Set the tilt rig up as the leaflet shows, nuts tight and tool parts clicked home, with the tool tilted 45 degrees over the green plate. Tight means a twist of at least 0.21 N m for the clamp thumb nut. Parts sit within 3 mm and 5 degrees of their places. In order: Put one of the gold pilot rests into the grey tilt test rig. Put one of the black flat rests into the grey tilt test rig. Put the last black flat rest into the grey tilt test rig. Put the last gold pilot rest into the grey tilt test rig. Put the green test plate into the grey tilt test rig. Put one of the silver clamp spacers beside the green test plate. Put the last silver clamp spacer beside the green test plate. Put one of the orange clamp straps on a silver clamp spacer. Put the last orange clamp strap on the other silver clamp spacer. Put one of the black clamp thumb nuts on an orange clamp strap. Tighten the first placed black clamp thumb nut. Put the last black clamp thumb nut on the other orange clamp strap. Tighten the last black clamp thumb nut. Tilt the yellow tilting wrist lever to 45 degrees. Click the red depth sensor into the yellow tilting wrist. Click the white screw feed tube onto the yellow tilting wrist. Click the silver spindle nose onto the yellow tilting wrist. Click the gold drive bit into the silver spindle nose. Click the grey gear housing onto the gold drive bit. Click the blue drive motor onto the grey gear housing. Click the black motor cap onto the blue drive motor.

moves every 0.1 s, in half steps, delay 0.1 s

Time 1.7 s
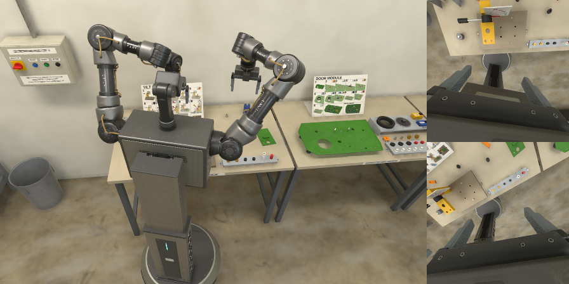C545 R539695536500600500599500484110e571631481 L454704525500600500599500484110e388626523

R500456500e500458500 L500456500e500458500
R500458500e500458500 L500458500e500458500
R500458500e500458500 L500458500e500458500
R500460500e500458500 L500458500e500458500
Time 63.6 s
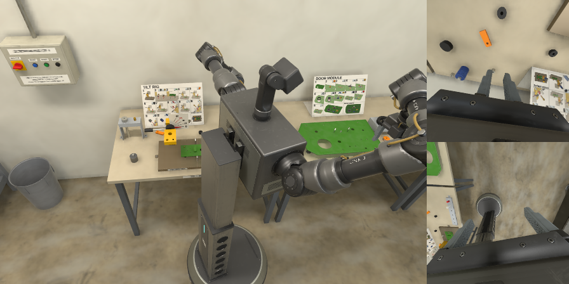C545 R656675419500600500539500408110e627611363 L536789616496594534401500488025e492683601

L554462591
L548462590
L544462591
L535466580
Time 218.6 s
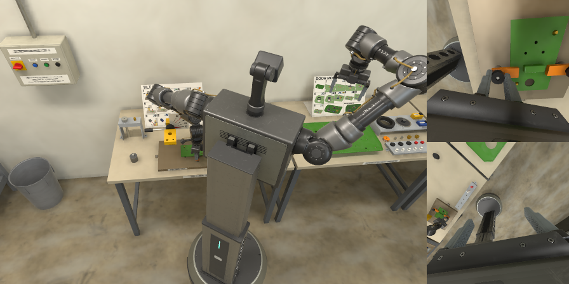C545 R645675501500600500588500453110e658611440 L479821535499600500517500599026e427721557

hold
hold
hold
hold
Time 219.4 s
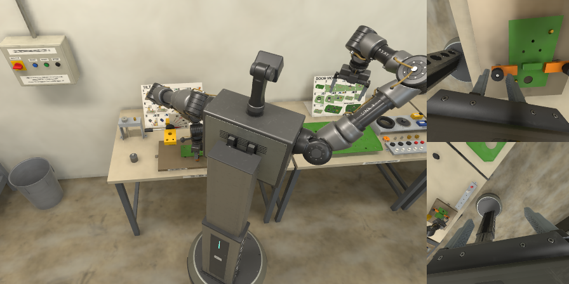C545 R645675501500600500588500453110e658611440 L479818535499600500518500598037e427720557

L517424517500496500500
L493410526500494500500
L466404531500492500505
L447406530500492500500
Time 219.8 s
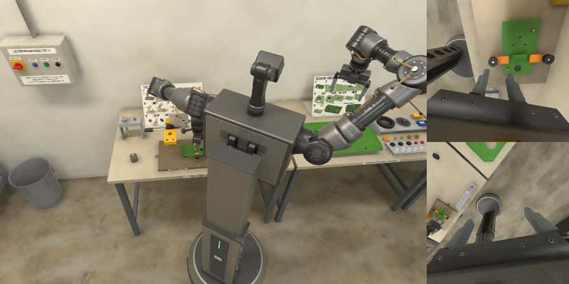C545 R646675502500600500588500453110e658611440 L479798540500600500514500599037e425708560

L448426525500492500500e444426463
L463456515e463446474
L479476509e483464486
L486484509500498503500e493464501
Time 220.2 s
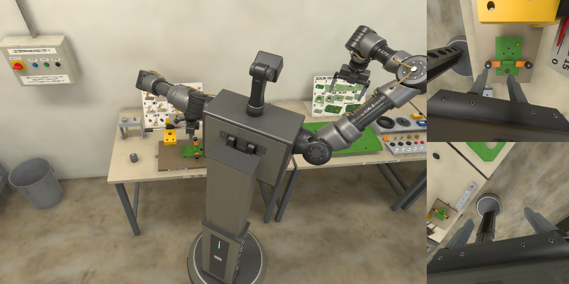C545 R645675501500600500588500453110e658611440 L471788544500600500511500599042e416696555

L486484509e494456502
L485484507500498500500e494450499
L483484504e492452496
L481482505500498500500e488464492
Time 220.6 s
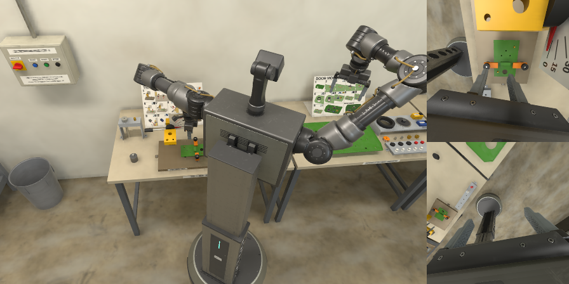C545 R645675501500600500588500453110e658611440 L468784545500600500509500600042e415687554

L482482507500496500500e483478483
L482484507e477494472
L469472513500496500500
L450458518500494500500
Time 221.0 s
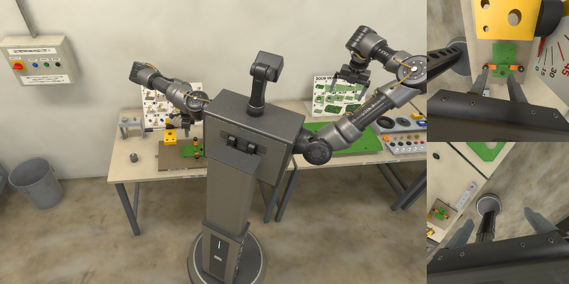C545 R645675501500600500588500453110e658611440 L465781547500600500508500600042e411684551

L441454517500494500500e441542403
L446462513500494500500e463510432
L455474511500494503500e478482461
L463480512e483478470
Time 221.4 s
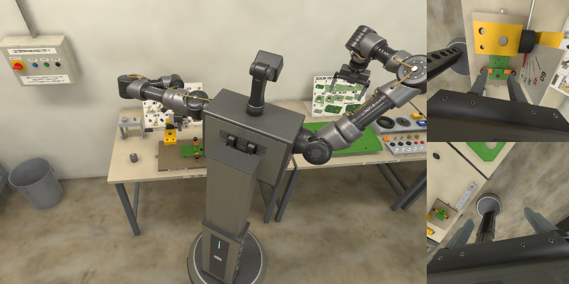C545 R645675501500600500588500453110e658611440 L453772550501600500503500600042e399690530

L467478514500496503500e486478473
L466478512e486482470
Re499500498 L445474514500494500500e482478453
L416468520500492500500e480468434
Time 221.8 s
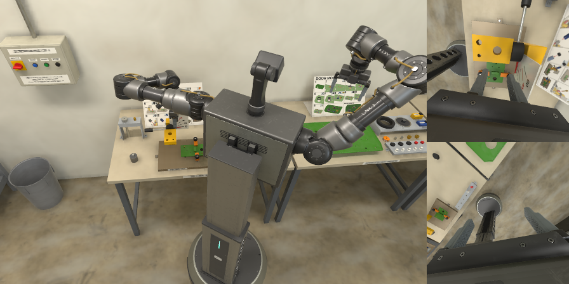C545 R646675502500600500588500453110e658611440 L447768553500600500501500600042e397687525

L397470522500490500500e481462430
L393482523501490502500e487450440
L394506522501490502500e494448458
L398526521501492502500e499454477
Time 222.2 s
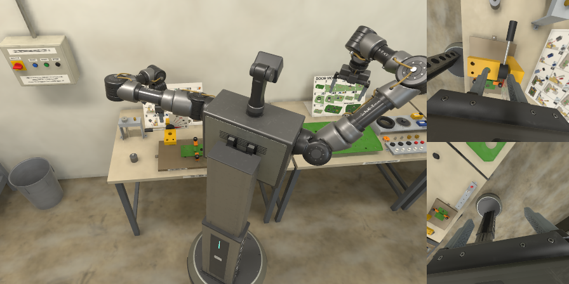C545 R645675501500600500588500453110e657611439 L423764558500600499493501600042e393676510

L411548514501492502500e501474492
L425564507501494502500
L447566502500496500500
L466562499502496499500
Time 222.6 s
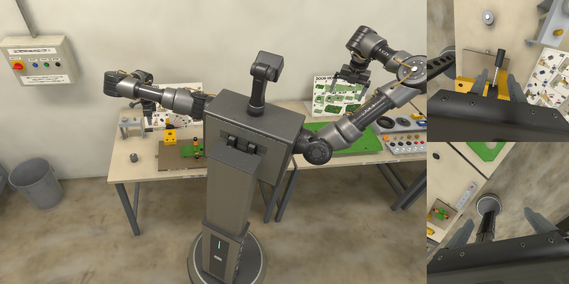C545 R645675501500600500588500453110e658611439 L408774560500600499489501599042e393673510

L483546498
L496530498
L502514499
L502506499
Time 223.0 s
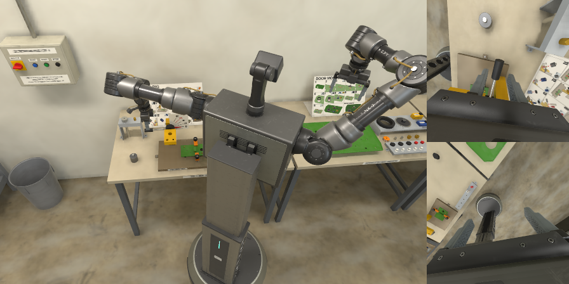C545 R645675501500600500588500453110e658611439 L405782560500600500487500599042e393675512

hold
L500502500
hold
hold
hold
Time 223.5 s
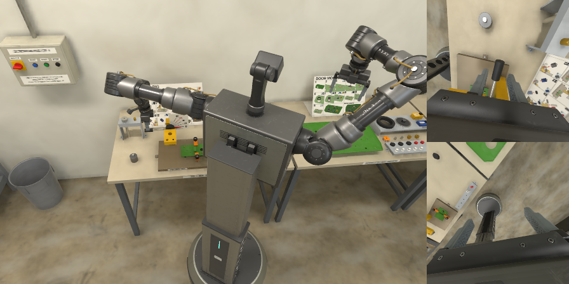C545 R645675501500600500588500453110e658611439 L404783560500600500487500599042e393676513

hold
L502508499
L502518499
L500534500e503518516
L500544500500500503500e504520520
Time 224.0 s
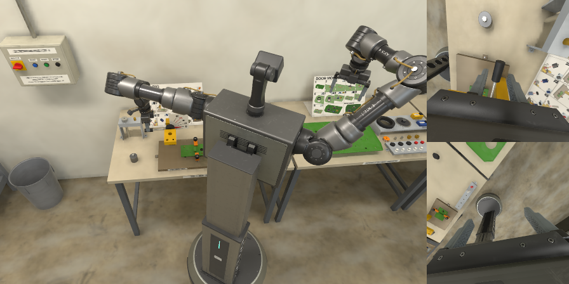C545 R645675501500600500588500453110e658611439 L405787560501600500487500599042e393677514

L500538500e503516516
L499524498500502500500
L500512500
L500508497500500500500
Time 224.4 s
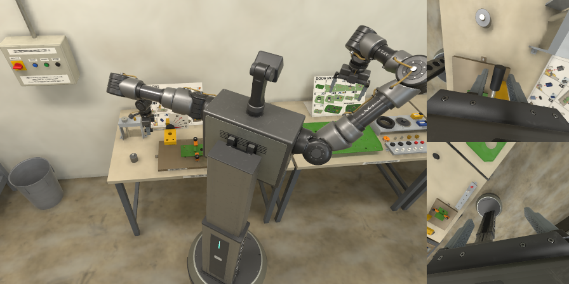C545 R645675502500600500588500453110e658611439 L405792560500600500488500599042e394679517

hold
hold
hold
L501500502500500500475
hold
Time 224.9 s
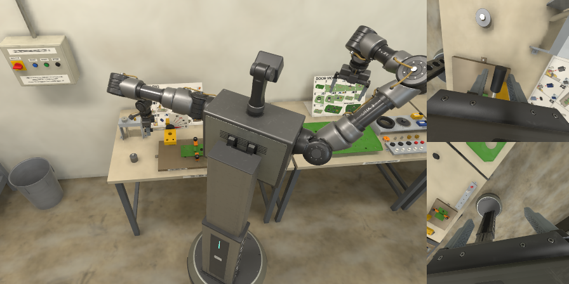C545 R645675501500600500588500453110e658611439 L405793560500600500487500599038e394680518

hold
hold
hold
hold
L500498500500500500493
L500498500500500500504
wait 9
L502504499501500494500
L502510499501500489500
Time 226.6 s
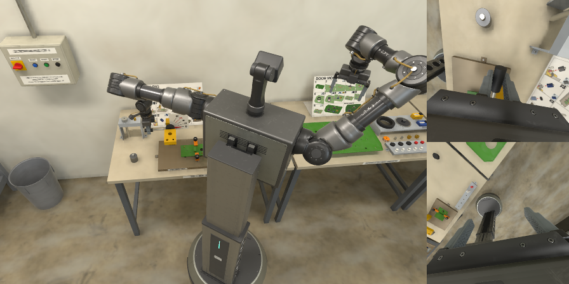C545 R645675501500600500588500453110e658611439 L405793560500600500488500599022e394680518

L504522499502500480500
L507532499504500473500
L511538501503500469500
L514540501503500466500
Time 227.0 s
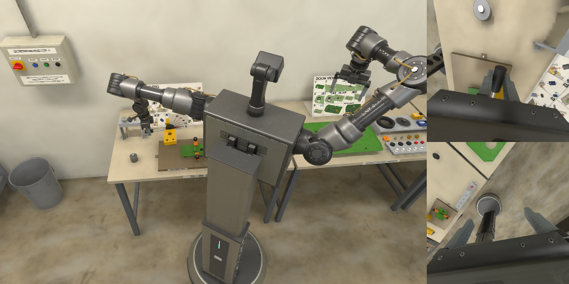C545 R645675501500600500588500453110e658611439 L406797560515599502488500599022e394681518

L517540502503500466500e509516536
L520540502503498466500e517522549
L523540502503498466500e522532555
L524538504503498469500e525542559
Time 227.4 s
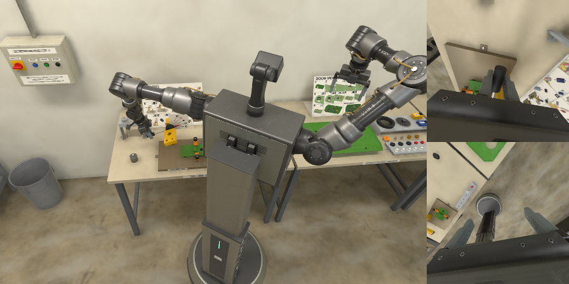C545 R645675501500600500588500453110e658611440 L409805560540592506487499599022e397686526

L521532503503500475500
L516526507502500480500
L516522507503500482500
L518522506500500482500
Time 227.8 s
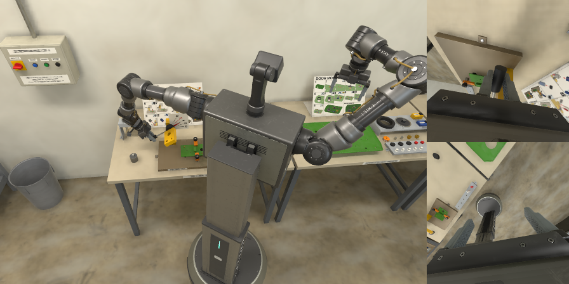C545 R645675501500600500588500453110e658611440 L412810561556582508487499599022e404697538

L522524505500500482500
L525522505500502482500
L522518505502500483500
L517514502503498487500
